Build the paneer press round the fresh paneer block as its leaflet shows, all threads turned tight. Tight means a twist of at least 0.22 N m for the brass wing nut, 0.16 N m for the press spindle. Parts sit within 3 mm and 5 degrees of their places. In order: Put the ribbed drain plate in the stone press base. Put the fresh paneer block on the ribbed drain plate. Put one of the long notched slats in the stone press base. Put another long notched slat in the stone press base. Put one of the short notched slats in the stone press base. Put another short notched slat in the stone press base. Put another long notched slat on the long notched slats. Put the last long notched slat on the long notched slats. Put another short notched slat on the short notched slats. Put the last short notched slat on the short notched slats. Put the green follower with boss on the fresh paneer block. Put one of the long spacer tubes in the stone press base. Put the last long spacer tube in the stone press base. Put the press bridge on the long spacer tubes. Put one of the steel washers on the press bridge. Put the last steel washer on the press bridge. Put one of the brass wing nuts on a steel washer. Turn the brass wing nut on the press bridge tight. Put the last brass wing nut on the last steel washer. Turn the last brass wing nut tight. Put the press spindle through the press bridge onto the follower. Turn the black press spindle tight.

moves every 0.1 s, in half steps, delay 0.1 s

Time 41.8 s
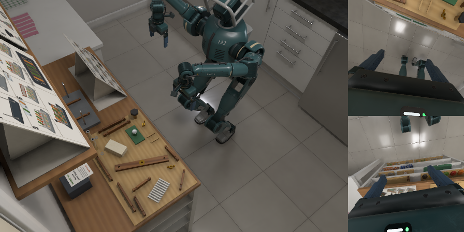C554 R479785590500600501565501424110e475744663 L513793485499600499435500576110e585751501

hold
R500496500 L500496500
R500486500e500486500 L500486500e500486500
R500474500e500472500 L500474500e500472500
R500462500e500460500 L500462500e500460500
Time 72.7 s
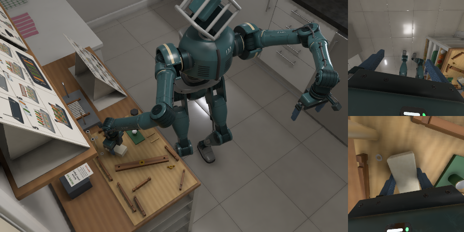C554 R426845450501600500545499589053e488751435 L637754439500600499407500463110e646712513

hold
R500500500500500500497
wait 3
R500500500500500500496
R500500500500500500509
R500500500500500500490
hold
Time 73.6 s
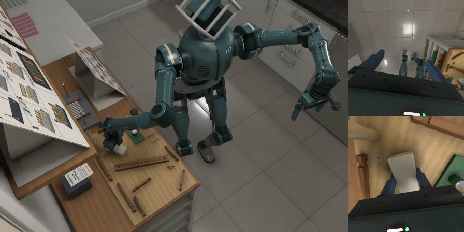C554 R426845450501600500545500589051e488751435 L637754439500600499407500463110e646712513

R500496500
R500492500
hold
R500496500500500500503
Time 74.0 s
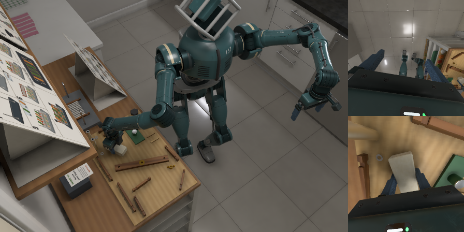C554 R426844450501600500545499589047e489750435 L637754439500600499407500463110e646712513

hold
R500500500
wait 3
R500504500
R500506500
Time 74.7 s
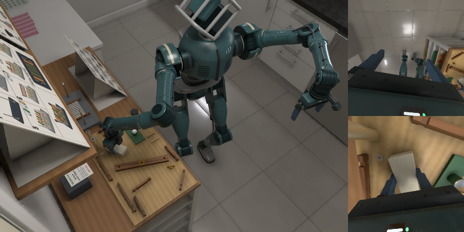C554 R426844450501600500545499589051e489750435 L637754439500600499407500463110e646712513

hold
hold
R500502500500500500497
hold
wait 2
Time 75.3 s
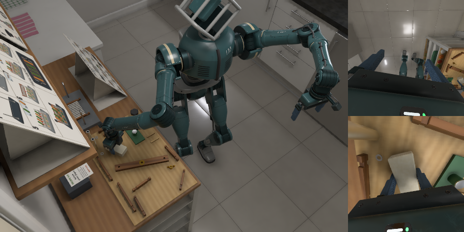C554 R426845450501600500545500589050e489751435 L637754439500600499407500463110e646712513

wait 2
R500496500
R497490501
R493470503500502500497
R486448508
R476422513500504500500
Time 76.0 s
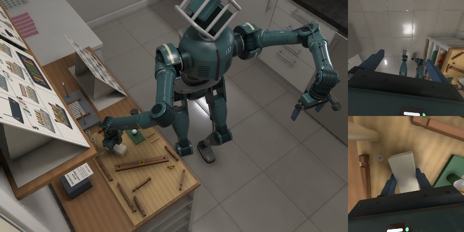C554 R425841450501600500546499589050e489747435 L637754439500600499407500463110e646712513

R465404519500506500500
R459394525500508500500
R458392531500508500500
R457400540500510500500
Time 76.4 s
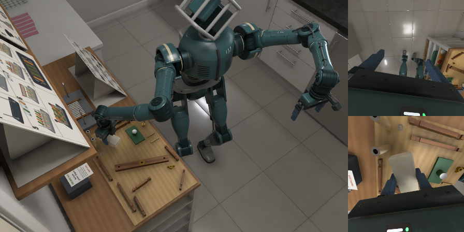C554 R418821454501600500549499587049e485738437 L637754439500600499407500463110e646712513

R456412550500512500500
R448434562500514500500
R440454573500516500500
R429476583500518500500
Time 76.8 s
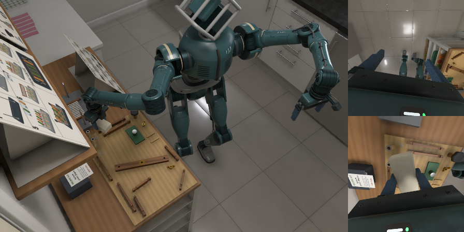C554 R408805466501600500557500582049e474732440 L637754439500600499407500463110e646712513

R422492591500520500500
R416500592500520500500
R414500588500520500500
R412498587502520501500
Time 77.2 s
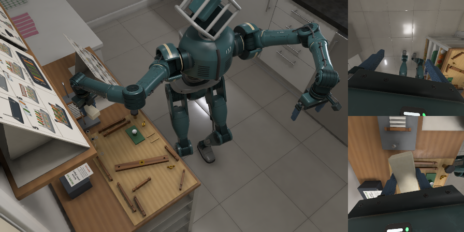C554 R392803484501600500568499573049e452734448 L637754439500600499407500463110e646712513

R412498587501520503500
R413502586499520502500
R419510580499520502500
R433530565502516501500
